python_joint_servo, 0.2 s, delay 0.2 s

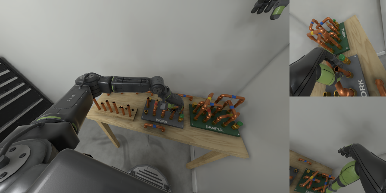R joints 129 26 -82 61 -94 99 -144, 551 -182 522, 0 0 -100, 100 -4 0, 96, tips 15 -12 123, 21 106 124, 4 106 125, -13 107 122, -28 104 102. L joints 76 28 -86 101 76 -50 3, 454 -33 84, 2 -4 -100, -33 94 -5, 7, tips 15 -35 124, 24 -57 125, 7 -57 125, -10 -43 56, -22 -42 50. Torso joints 458. Base. Camera 99 25 560, 64 22 -74, 32 -95 0
right.servo_j([2.245, 0.452, -1.431, 1.057, -1.643, 1.732, -2.514])
right.gripper.move(0.096)
right.move_thumb(0.015, -0.012, 0.123)
right.move_index(0.021, 0.106, 0.124)
right.move_middle(0.004, 0.106, 0.125)
right.move_ring(-0.013, 0.107, 0.122)
right.move_little(-0.028, 0.104, 0.102)
left.servo_j([1.329, 0.496, -1.506, 1.768, 1.318, -0.868, 0.045])
left.gripper.move(0.007)
left.move_thumb(0.015, -0.035, 0.124)
left.move_index(0.024, -0.057, 0.125)
left.move_middle(0.007, -0.057, 0.125)
left.move_ring(-0.010, -0.043, 0.056)
left.move_little(-0.022, -0.042, 0.050)
torso.move(0.458)
base.move(0.000, 0.000, 0.000)

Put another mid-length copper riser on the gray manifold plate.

right.servo_j([2.245, 0.452, -1.431, 1.056, -1.643, 1.731, -2.514])
left.servo_j([1.329, 0.497, -1.506, 1.768, 1.319, -0.869, 0.045])
left.gripper.move(0.010)
left.move_thumb(0.015, -0.032, 0.124)
left.move_index(0.024, -0.059, 0.126)
left.move_middle(0.007, -0.059, 0.125)
